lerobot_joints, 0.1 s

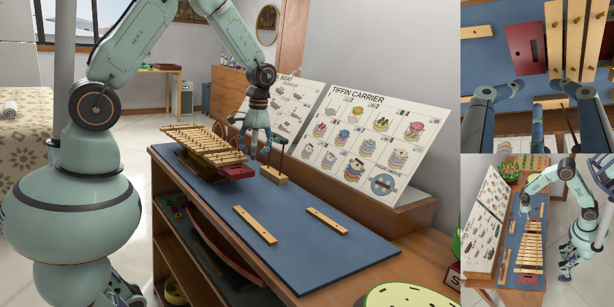R joints 5 22 109 0 42 -58, 452 -44 143, 0 -1 -100, 60 80 -1, 48, tips 0 -32 147, 28 16 147, -27 16 146. Torso joints 289. Base. Camera -144 -860 501, 49 80 -34, 86 -50 7
{"j1.pos": 5.1, "j2.pos": 22.0, "j3.pos": 108.9, "j4.pos": -0.1, "j5.pos": 42.0, "j6.pos": -57.9, "grip.pos": 34, "thumb_x.pos": 0.0, "thumb_y.pos": -32.1, "thumb_z.pos": 146.7, "index_x.pos": 27.8, "index_y.pos": 15.9, "index_z.pos": 146.7, "middle_x.pos": -27.5, "middle_y.pos": 16.4, "middle_z.pos": 146.3, "t1.pos": 289.0, "forward.pos": 0.0, "left.pos": 0.0, "turn_left.pos": 0.0}

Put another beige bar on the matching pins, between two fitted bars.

{"j1.pos": 10.5, "j2.pos": 25.6, "j3.pos": 104.5, "j4.pos": 0.5, "j5.pos": 42.8, "j6.pos": -54.6, "grip.pos": 34, "thumb_x.pos": 0.0, "thumb_y.pos": -32.1, "thumb_z.pos": 146.7, "index_x.pos": 28.2, "index_y.pos": 16.3, "index_z.pos": 146.5, "middle_x.pos": -27.3, "middle_y.pos": 16.4, "middle_z.pos": 146.4, "t1.pos": 289.0, "forward.pos": 0.0, "left.pos": 0.0, "turn_left.pos": 0.0}
